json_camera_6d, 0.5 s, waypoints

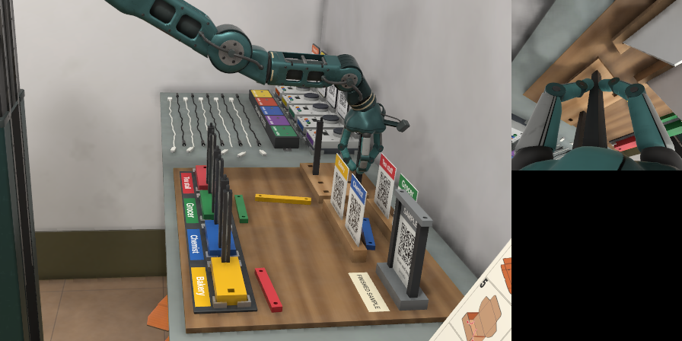R 247 -9 1539, -5 93 36, -87 14 -47, 12, tips 0 -15 152, 10 6 151, -14 8 151. Base. Camera 633, 5 -93 -36
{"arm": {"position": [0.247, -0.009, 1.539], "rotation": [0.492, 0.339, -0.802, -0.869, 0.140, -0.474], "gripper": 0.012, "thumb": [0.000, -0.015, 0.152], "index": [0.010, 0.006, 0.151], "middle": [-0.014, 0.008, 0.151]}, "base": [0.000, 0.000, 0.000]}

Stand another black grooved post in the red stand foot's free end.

{"arm": {"position": [0.249, -0.062, 1.519], "rotation": [0.492, 0.340, -0.802, -0.870, 0.142, -0.473], "gripper": 0.000, "thumb": [0.000, -0.006, 0.147], "index": [0.001, 0.000, 0.145], "middle": [-0.003, 0.000, 0.144]}, "base": [0.000, 0.000, 0.000]}
